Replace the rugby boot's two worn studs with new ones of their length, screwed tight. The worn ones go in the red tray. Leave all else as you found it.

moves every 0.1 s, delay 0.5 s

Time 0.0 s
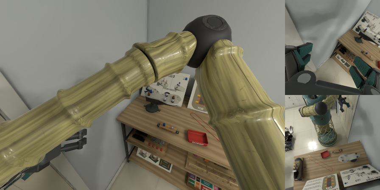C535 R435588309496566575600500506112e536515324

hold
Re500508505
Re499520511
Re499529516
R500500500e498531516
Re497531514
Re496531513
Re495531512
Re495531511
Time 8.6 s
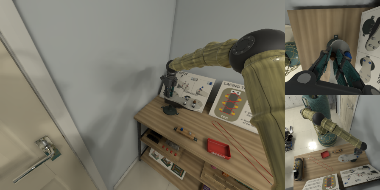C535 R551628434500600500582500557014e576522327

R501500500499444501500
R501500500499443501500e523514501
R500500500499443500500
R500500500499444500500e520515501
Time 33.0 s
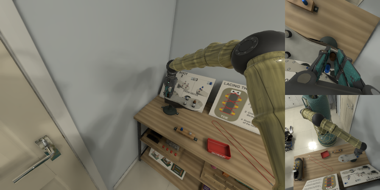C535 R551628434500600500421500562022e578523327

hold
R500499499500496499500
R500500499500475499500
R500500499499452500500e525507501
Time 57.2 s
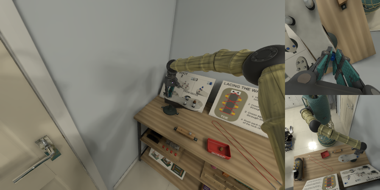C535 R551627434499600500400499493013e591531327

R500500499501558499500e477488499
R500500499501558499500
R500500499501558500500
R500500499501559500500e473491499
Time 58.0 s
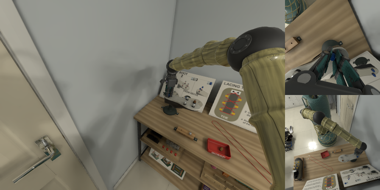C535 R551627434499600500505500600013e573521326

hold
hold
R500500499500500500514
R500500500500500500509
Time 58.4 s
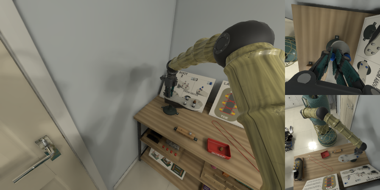C535 R551628434499600500580501560013e562518326

hold
hold
R500499500500496499500
R500499499500476499500
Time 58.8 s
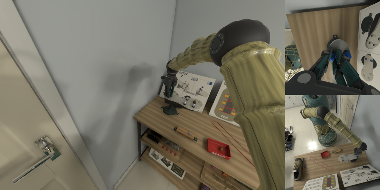C535 R551628434499600500586500551013e559517326

R500500499499453500500e523504500
R501500500499442500500
R501501500499441500500e529508501
R499500500499442500500
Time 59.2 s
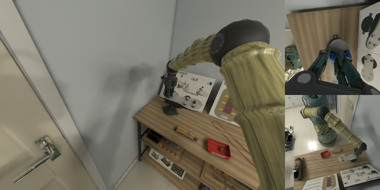C535 R551628434500600500586500552022e559517326

R499499500499444500500
R500500500499443500500e525511501
R501500500499443501500
R500500500499444501500
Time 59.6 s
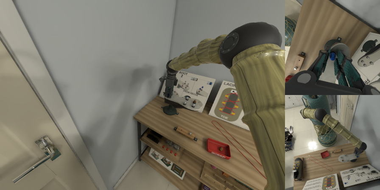C535 R551628434500600500533500595022e566519326

R499500500499444500500e521514501
R499500500500444500500
R500501500499446500500
R500500500499447500500e515513501
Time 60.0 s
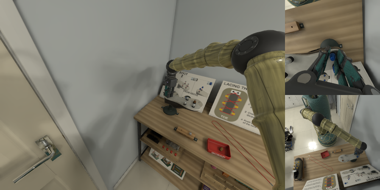C535 R551628434500600500449500586022e578523327

R499500499499446500500
R500500500500446500500e516513500
R500500500500446500500e518517501
R500500500499446500500e518521502
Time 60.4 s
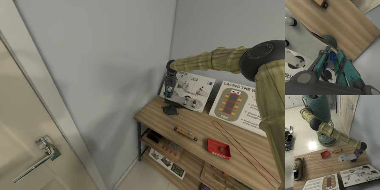C535 R551628434500600500402500519022e587528327

R500500500499446500500
R500501500499446500500
R499500499499447500500e509513501
R499499500499448500500
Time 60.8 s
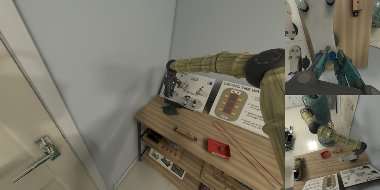C535 R551627434500600500419500442022e593533328

R500500500500449500500e509512501
R500500500500449500500
R500500499499456500478
R499500499499476500500
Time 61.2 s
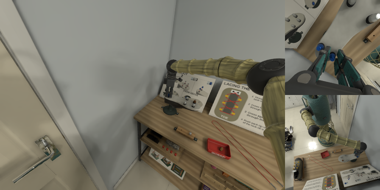C535 R551627434500600500487500401022e599540328

hold
hold
R500500499500509500500
R500500499500529500500
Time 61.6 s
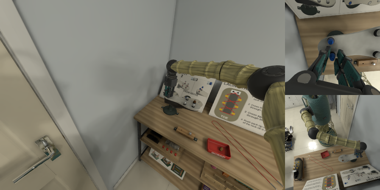C535 R551627434500600500559500420022e603546328

R500500499501545500500
R500500499501552500500
R500500499501554500500e491486499
R500500499501555500500
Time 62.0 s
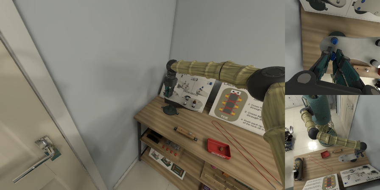C535 R551627434500600500568500427013e603546329

R500501499501555500500e490487499
R500501499500555499500
R500501499500555499500e488487499
R500501499501556499500
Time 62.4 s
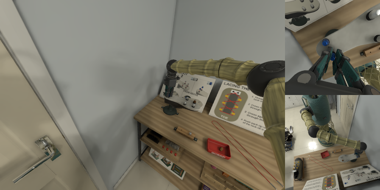C535 R551627434500600500509500400013e600542328

R501501499501556500500
R501501499501555500500e486487499
R500501499500555499500
R500501499500554499500e483488499
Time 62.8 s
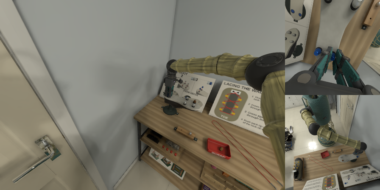C535 R551627434499600500434500425013e596536328

R500501499500555499500
R500501499500557499500
R500501499501558499500e479488499
R500501499501557499500
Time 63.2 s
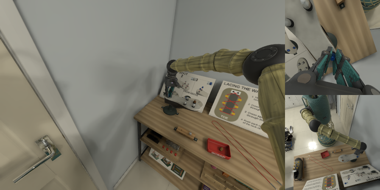C535 R551627434499600500400499498013e590530327

R501501499501557500500
R500501499501557500500
R500501499500558499500e474491500
R500501499500560499500
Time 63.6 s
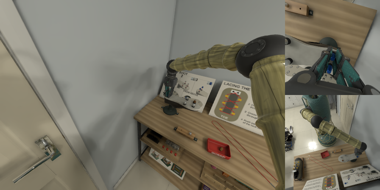C535 R551627434500600500432500573013e582525327

R500501499501560499500
R500501499501559499500e472495499
R500501499501542499500
R500501499500518500500
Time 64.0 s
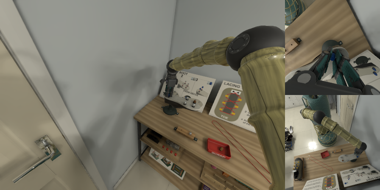C535 R551627434499600500510500600013e573520326

R500501499500505500500
hold
R500501499500500500514
R500501499500500500509
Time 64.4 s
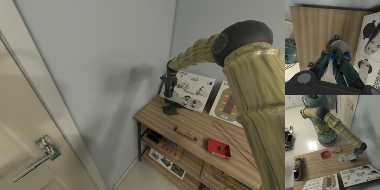C535 R551627434499600500582500558013e561517326

hold
hold
R500499500500499499500
R500499500500482499500
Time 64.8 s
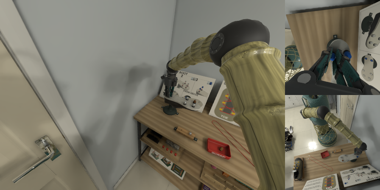C535 R551628434500600500586500550013e559517326

R500499500500458500500
R501500500499445500500e528505501
R501500500499442500500
R500500500499442500500
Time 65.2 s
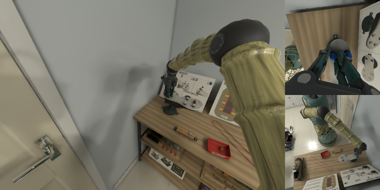C535 R551628434500600500586500551022e559517326

R499500500499443500500e526510501
R499500500499443500500
R501500500499444500500
R500500500499444500500e523512501
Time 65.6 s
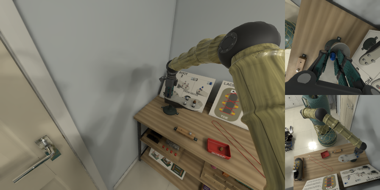C535 R551628434500600500539500592022e565518326

R499500499499443500500
R500500500499444501500
R500500500499445500500e519514501
R500500500499446500500
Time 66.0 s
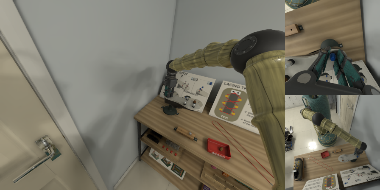C535 R551628434500600500455500589022e576522327

R499500500499447500500
R500500500500447500500e515513501
R499499500500446500500
R500500499499446500500e518519502
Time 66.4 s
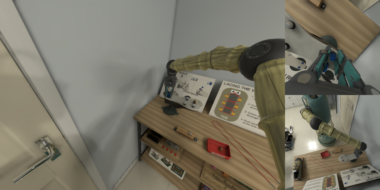C535 R551628434500600500403500525022e586527327

R500500500499446500500
R500501500499446500500e513517502
R499500500499447500500
R499500500499448500500
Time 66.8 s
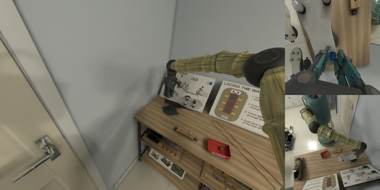C535 R551627434500600500415500447022e593533327

R500499500499449500500e508513501
R500500499499449500500
R500501500500452500478
R499499500500470500500
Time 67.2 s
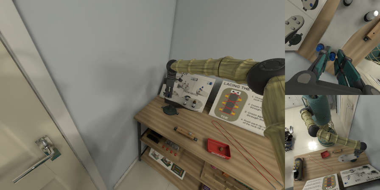C535 R551627434500600500481500402022e599540328

R499500499500489500500
hold
R500500499500504500500
R500500499500522500500
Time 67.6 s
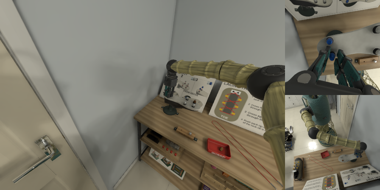C535 R551627434500600500555500416022e602545328

R500500499500541500500
R500500499500551500500
R500500499501554500500
R500500499501555500500e492488499
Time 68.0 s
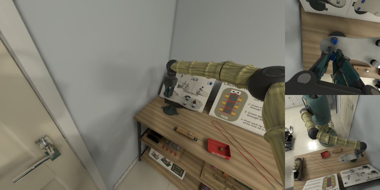C535 R551627434500600501569500428013e603546328

R500500499501555500500
R500500499501556500500
R500500499501555500500e490487499
R500500499500555499500
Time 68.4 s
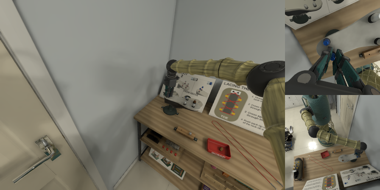C535 R551627434500600500515500401013e600542328

R501500499500555499500
R500500499501555499500e486487499
R500500499501555499500
R501500499501555500500
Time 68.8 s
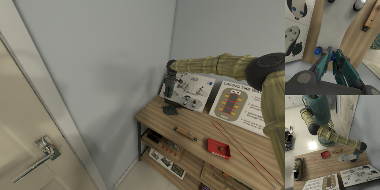C535 R551627434499600500438500421013e596536328

R501500499501556500500
R500500499500556499500e481488499
R500500499500557499500
R500500499501557500500
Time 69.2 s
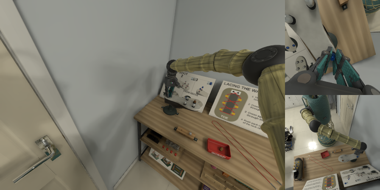C535 R551627434500600500400500491013e591531327

R500500499501557499500e477489499
R500500499500558499500
R500500499501558500500
R500500499501559499500
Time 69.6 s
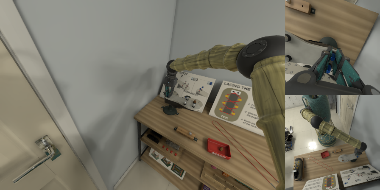C535 R551628434499600500427500568013e583526327

R500500499500560499500e472493500
R500500499500560500500
R500500499501549500500
R500500499500526499500
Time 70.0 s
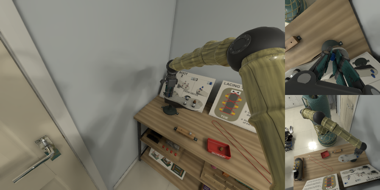C535 R551628434499600500503500600013e573521326

R500500499500508499500
hold
hold
R500500499500500499515
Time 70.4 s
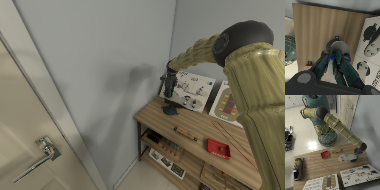C535 R551628434499600500578501562013e562518326

R500500499500500499509
hold
hold
hold
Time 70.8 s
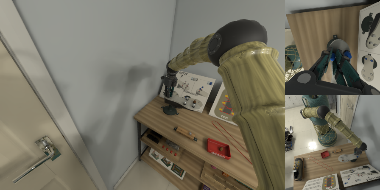C535 R551628434499600500586500551013e558517326

hold
R500500500500489500500
R500500500500467500500e519503500
R500500500499451500500
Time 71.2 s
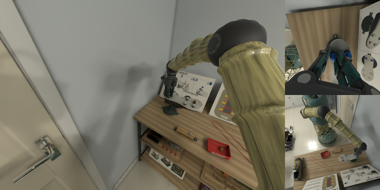C535 R551628434500600500586500551022e558517326

R501500500499445500500
R500500500499444500500e528507501
R499500500499444500500
R500500500499444501500
R500500500499444501500e525511501
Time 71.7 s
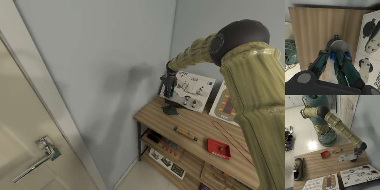C535 R551628434500600500573500569022e561517326

R500500500499445500500
R500500500499445500500e522512501
R500500500499444500500
R500499500500444500500e521512500
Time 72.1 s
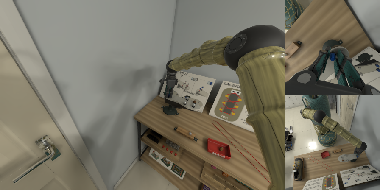C535 R551628434501600500497500600022e572520326

R499500499500444500500
R500500500499444500500
R500500500499445500500e516515502
R500501500499445500500
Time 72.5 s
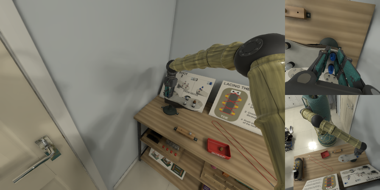C535 R551628434500600500423500564022e582525327

R500500500499446500500e514514501
R499500499499447500500
R499500500499447500500e511513501
R500500500499447500500
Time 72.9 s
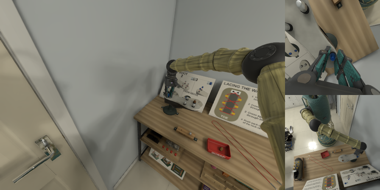C535 R551627434500600500401500485022e590530327

R501500500500447500500e512513500
R500500500500446500500
R499500500499446500500
R499499500499447500500e508512501
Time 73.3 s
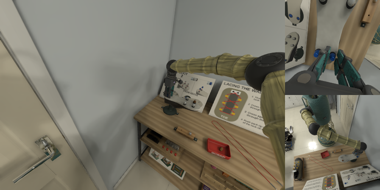C535 R551628434500600500443500418022e596536328

R499500499499447500500
R501500500499448500500e508513500
R500500500499449500500
R499501500499449500500e507515501
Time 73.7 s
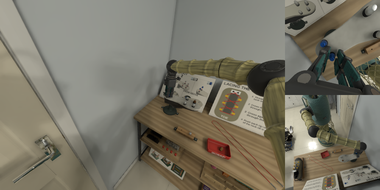C535 R551628434500600500520500402022e600542328

R498500500499449500500e514534502
R499500499500461501478e516539503
R502501500500481501500
hold
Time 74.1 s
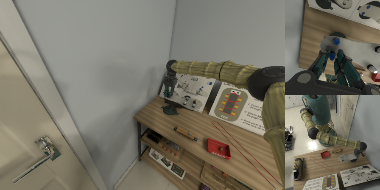C535 R551627434500600500585500447022e603547329

hold
hold
hold
hold
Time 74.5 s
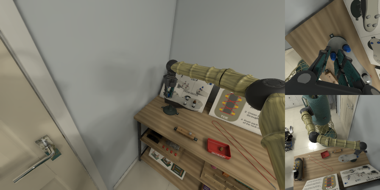C535 R551627434500600500599500514022e608559329

hold
R499499499500522500500e491476499
R500499499500543500500e484460498
R500499499500550499500
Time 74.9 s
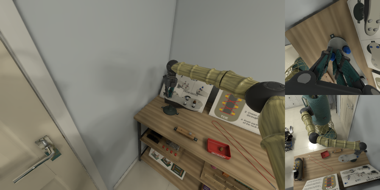C535 R551628434499600500598500519013e609560329

R500499499500551499500
R500499499500553499500e492487499
R500499499500553499500
R500499499501553499500e493487499
R500499499501554499500
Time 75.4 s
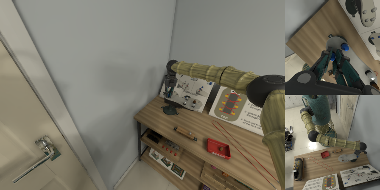C534 R551627434499600500599501487013e606551329

R500499499500554499500e491489500
R500499499500554499500
R500499499501554500500
R500499499501553499500
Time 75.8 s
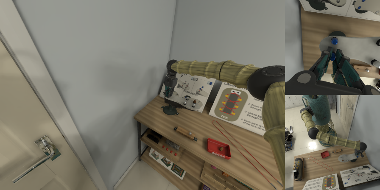C535 R551627434499600500561501421013e602545328

R500499499500553499500e489488499
R500500499500553499500
R501500499501554499500
R500500499501555499500e485486499
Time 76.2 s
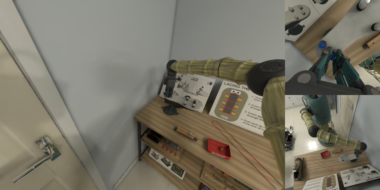C535 R551628434499600500485500401013e599540328

R500500499500556499500
R500500499501556499500
R500500499501556499500e482486499
R500500500500556499500
